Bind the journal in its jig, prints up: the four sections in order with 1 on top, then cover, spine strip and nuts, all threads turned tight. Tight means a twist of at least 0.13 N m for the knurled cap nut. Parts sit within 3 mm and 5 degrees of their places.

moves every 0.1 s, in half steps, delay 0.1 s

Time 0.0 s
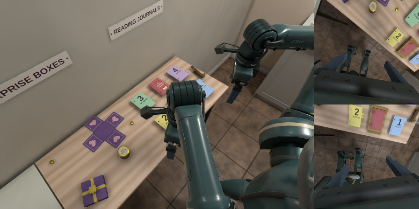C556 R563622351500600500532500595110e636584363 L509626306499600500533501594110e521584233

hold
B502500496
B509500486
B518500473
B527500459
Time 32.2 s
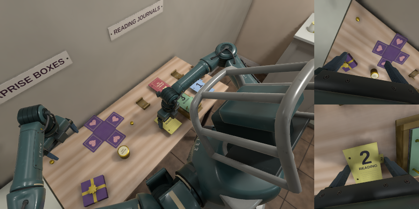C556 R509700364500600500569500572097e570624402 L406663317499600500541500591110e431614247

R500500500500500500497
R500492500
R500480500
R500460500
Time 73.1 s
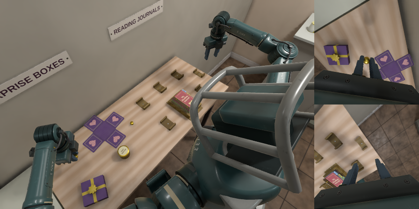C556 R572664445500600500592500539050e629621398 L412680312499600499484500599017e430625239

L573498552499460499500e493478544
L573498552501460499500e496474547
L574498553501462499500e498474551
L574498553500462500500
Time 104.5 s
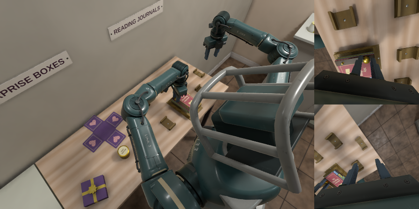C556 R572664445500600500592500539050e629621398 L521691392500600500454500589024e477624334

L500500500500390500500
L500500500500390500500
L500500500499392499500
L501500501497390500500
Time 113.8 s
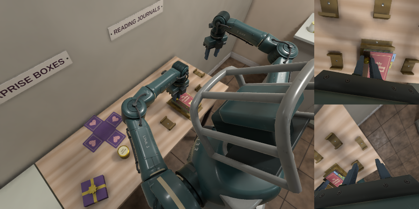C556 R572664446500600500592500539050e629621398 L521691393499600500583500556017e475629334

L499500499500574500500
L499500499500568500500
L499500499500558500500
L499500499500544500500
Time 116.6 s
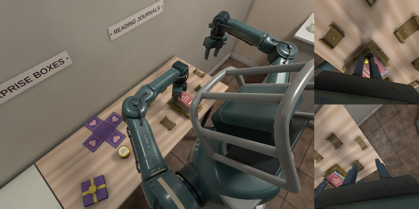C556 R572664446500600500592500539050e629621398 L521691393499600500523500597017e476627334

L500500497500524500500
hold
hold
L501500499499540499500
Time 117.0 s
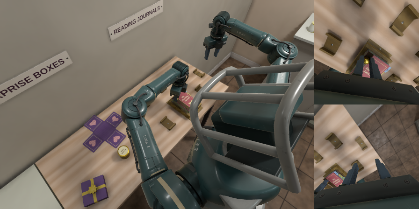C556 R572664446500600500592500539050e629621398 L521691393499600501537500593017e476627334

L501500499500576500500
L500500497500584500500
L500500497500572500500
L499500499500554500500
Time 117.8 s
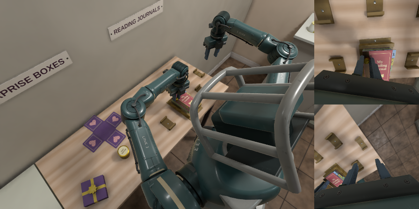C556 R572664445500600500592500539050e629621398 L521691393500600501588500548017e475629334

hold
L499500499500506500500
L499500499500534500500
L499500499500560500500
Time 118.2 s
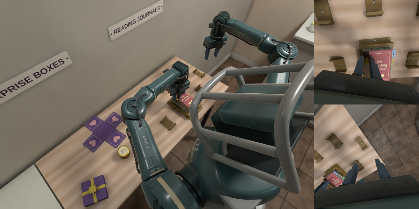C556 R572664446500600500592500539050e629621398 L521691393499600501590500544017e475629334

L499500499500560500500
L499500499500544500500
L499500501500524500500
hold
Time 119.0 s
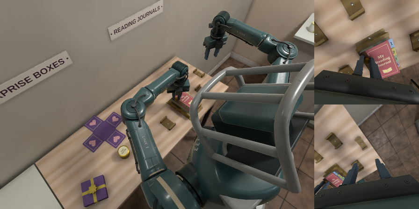C556 R572664446500600500592500539050e629621398 L521691393500600501600500508017e475630334

L500500500499426501500
L500500500499408501500
L500500500500404500500
L500500500500404500500
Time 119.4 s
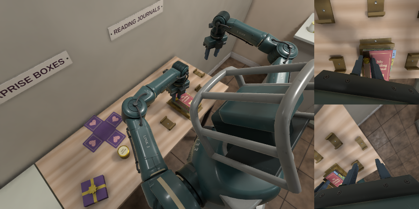C556 R572664446500600500592500539050e629621398 L521691393499600500582501557023e476628334

L499500499500404500500
L500500500500404500500
L500498500500404500500
L500498500499404499500
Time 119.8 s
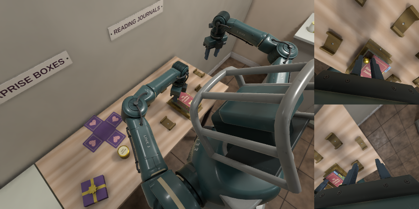C556 R572664445500600500592500539050e629621398 L521691393499600500526500597023e476627334

L500500500499404499500
L500502500499404501500
L501500499499418501486
L501500499500488500500
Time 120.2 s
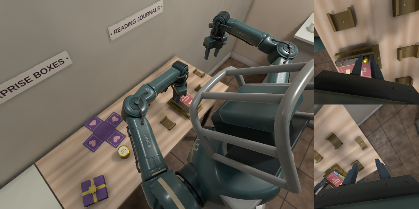C556 R572664445500600500592500539050e629621398 L521691393499600499459500591023e476625334

L500500500501566499500
L500500500501606499500
L500500500500610500500
L500500500500600500500
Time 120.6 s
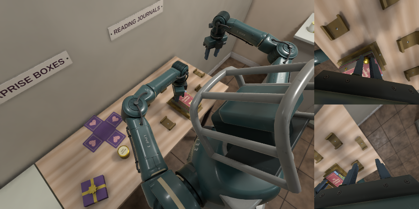C556 R572664446500600500592500539050e629621398 L521691393499600500502500600018e476626334

L500500500500584500500
L499500499500564500500
L500500497500544500500
L501500499500522500500
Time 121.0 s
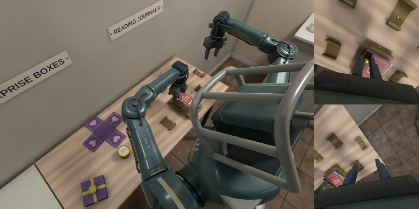C556 R572664446500600500592500539050e629621398 L521691393499600500553500584018e476628334

L500500500
hold
hold
L500500500500538500500
L500500500500576500500
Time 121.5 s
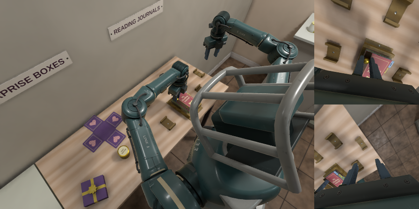C556 R572664445500600500592500539050e629621398 L521691393499600500558500581017e475628334

L499500499500584500500
L499500499500572500500
L499500499500554500500
L499500499500536500500
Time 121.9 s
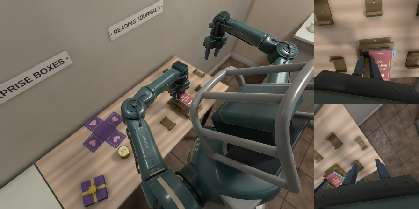C556 R572664445500600500592500539050e629621398 L521691393500600501591500541018e475629334

L499500499501520501500
hold
hold
L500500500499520501500
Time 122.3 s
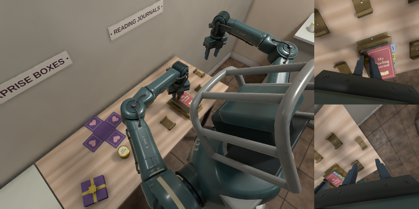C556 R572664446500600500592500539050e629621398 L521691393500600501597500525017e475630334

L500500500500536500500
L499500499500530500500
L497500500
hold
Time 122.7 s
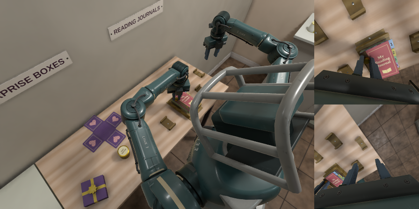C556 R572664445500600500592500539050e629621398 L521691393500600501600500509018e474630334

hold
L499500499500500500510
L499500499500500500506
hold
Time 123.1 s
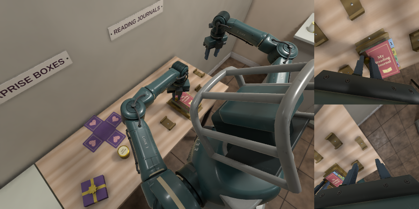C556 R572664446500600500592500539050e629621398 L521691393500600501600500507018e474630334

hold
L501500501
hold
hold
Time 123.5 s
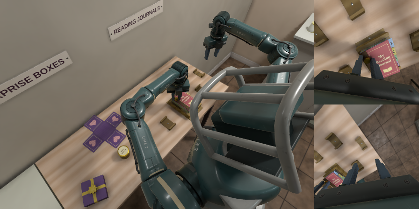C556 R572664445500600500592500539050e629621398 L521691393500600501600500507024e474630334

hold
L500500500499456501500
L501500499499412501500
L503500500500394500500e504488501
L501500501500404500477
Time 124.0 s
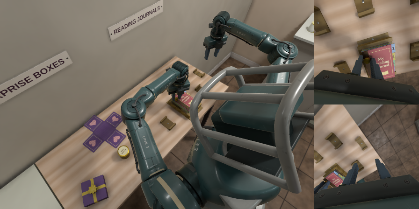C556 R572664445500600500592500539050e629621398 L521691393499600500593501537024e475629334

L500500500500464500500
L500500500500530500500
L500500500500566500500
L499500499500572500500
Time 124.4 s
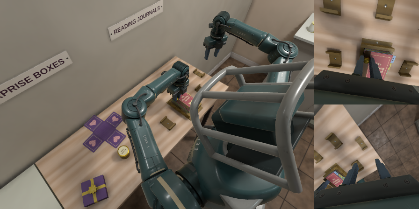C556 R572664446500600500592500539050e629621398 L521691393499600501579500562018e475628334

L499500499500564500500
L499500499500552500500
L499500499500540500500
L499500499500530500500
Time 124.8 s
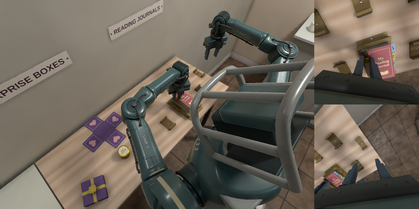C556 R572664446500600500592500539050e629621398 L521691393500600501598500521017e475629334

L497500500500518500500
hold
hold
hold
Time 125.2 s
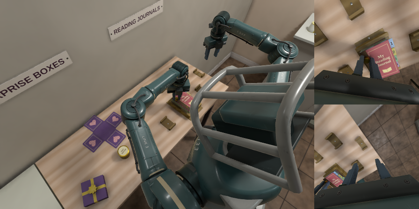C556 R572664445500600500592500539050e629621398 L521691393500600501600500508017e475630334

L500500500
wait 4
L500500500500500500510
hold
hold
hold
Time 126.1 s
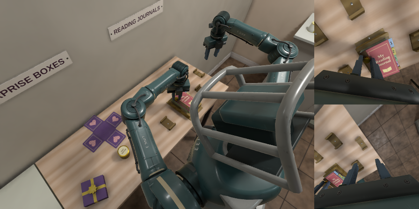C556 R572664445500600500592500539050e629621398 L521691393500600501600500508027e475630334

L500500500500480500500
L500500500500436500500
L500500500499400501500
L500500500499386501500
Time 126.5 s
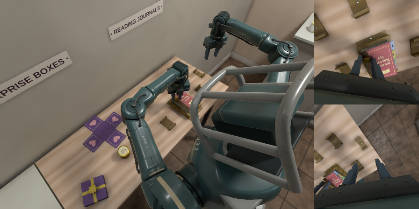C556 R572664445500600500592500539050e629621398 L521691393500600501596500527027e475629334

L501500499499386501500
L500500500500386500500
L500500500500386500500e504482499
L500500500500386500500
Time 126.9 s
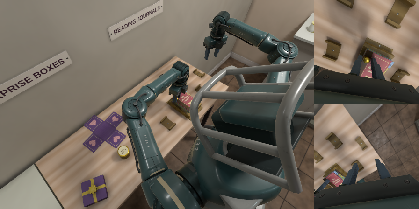C556 R572664445500600500592500539050e629621398 L521691393499600500545500589027e476628334

L501500499500386500500
L501500499499386499500
L500500500499384499500
L500500500499384501500
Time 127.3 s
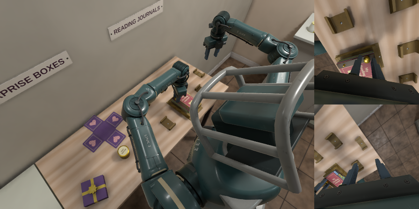C556 R572664445500600500592500539050e629621398 L521691392499600500464500593027e477625334

L500500500499386501500
L501500499500386500500
L500500500500386500500
L501500501499386499500
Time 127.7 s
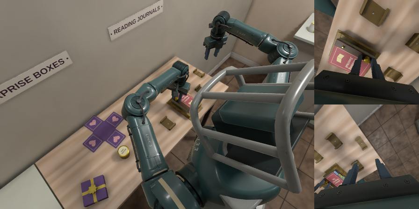C556 R572664445500600500592500539050e629621398 L521691392500600499407500536027e477623334

L501500501497386500500
L501500499499384501500
L501500499500406500500
L500500500500450500500
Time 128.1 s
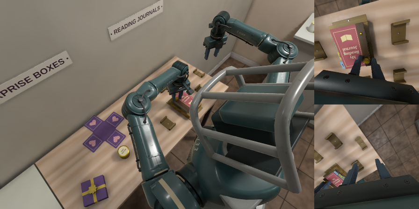C556 R572664446500600500592500539050e629621398 L521691392500600499411500455027e478620333

hold
L500500500
L500500500500500500500
hold
L500500500500520500473
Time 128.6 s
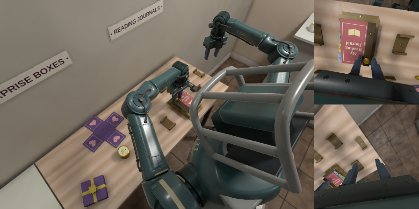C556 R572664445500600500592500539050e629621398 L522691392501600500423500437027e478620333

L500500500500564500500
L500500500500600500500
L500500500501612499500
L500500500501614499500
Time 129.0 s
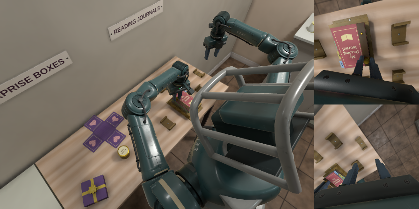C556 R572664445500600500592500539050e629621398 L521691392500600499404500472018e478621334

L500500500501616499500
L500500500501610499500
L501500499501596499500
L501500499500578500500
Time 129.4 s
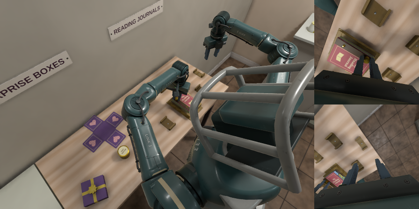C556 R572664446500600500592500539050e629621398 L521691393500600499413500550018e477624334

L501500499500556500500
L503500500500534500500
L501500499500516500500
hold
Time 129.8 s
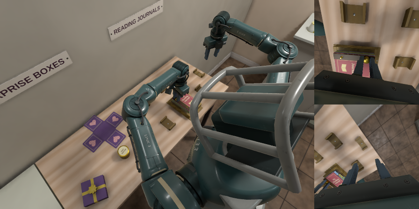C556 R572664446500600500592500539050e629621398 L521691392499600499442500581017e477626334

hold
L501500499500540500500
L501500499500578500500e500500500
L501500499500596500500
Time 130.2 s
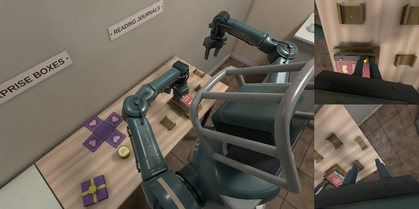C556 R572664446500600500592500539050e629621398 L521691392499600500452500587018e477626334

L501500499500598500500
L500500500501596499500
L500500500499596499500
L499500499500598500500
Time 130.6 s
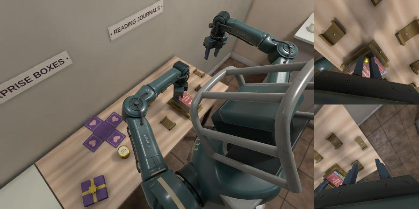C556 R572664446500600500592500539050e629621398 L522691393499600500518500598018e476627334

L500500500500598500500
L500500500500598500500
L500500500500596500500
L499500499500584500500
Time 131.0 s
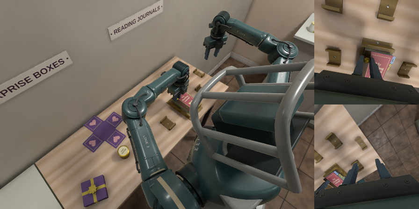C556 R572664445500600500592500539050e629621398 L522691393499600500578500563018e476629334

L499500499500572500500
L497500500500554500500
L499500501500538500500
L500500500500520500500
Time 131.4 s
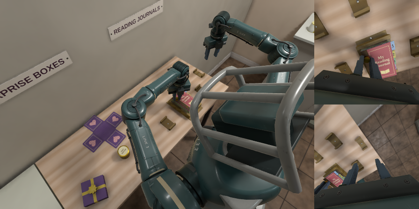C556 R572664445500600500592500539050e629621398 L521691392500600500599500516018e475630334

L500500500
hold
hold
L500500500500510500500
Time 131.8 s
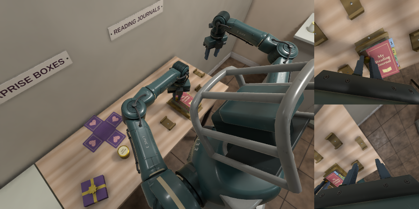C556 R572664445500600500592500539050e629621398 L521691393500600500600500508017e475630334

L500500500500518500500
L500500500500514500500
hold
hold
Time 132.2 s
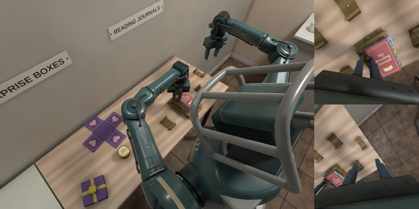C556 R572664445500600500592500539050e629621398 L521691393500600500600500500017e475630334

hold
hold
L500500500500502500512
hold
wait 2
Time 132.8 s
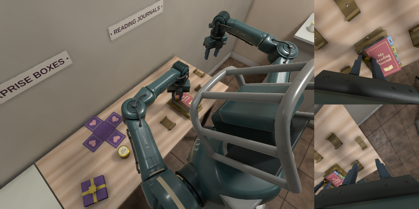C556 R572664445500600500592500539050e629621398 L521691393500600500600500499029e475630334

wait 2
L499486499500496500500
L497472497500490500500
L487458493500478500500
L474452489500470500504
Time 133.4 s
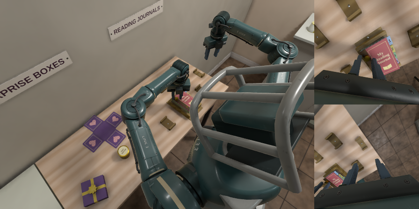C556 R572664445500600500592500539050e629621398 L521688392500600500600500502029e475629334

L456464479500464500500
L439484471500462500500
L430496465500462500500e436482459
L428498465500462500500e439486459
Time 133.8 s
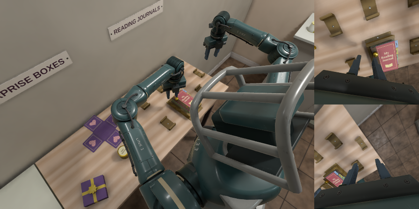C556 R572664445500600500592500539050e629621398 L513681388500600501596500527033e467624329

L428498465500462500500e442490457
L428502465499462501500
L428502465499462501500
L429500467500462500500
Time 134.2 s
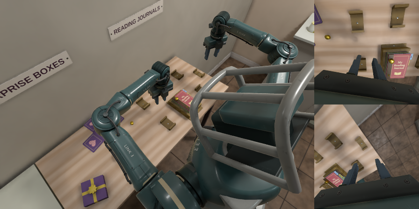C556 R572664445500600500592500539050e629621398 L497681381499600501585500553033e454622320

L428498465500462500500
L428500465500462500500
L428500465497462500500
L428500465497462500500
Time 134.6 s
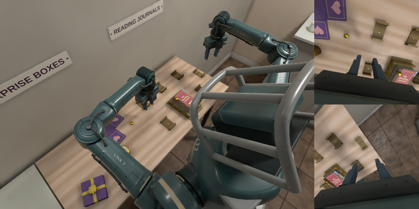C556 R572664445500600500592500539050e629621398 L482681373499600501567500574033e444621309

L429500464500462500500
L432506467500462500500
L446524475500464500500
L462546482499468501500
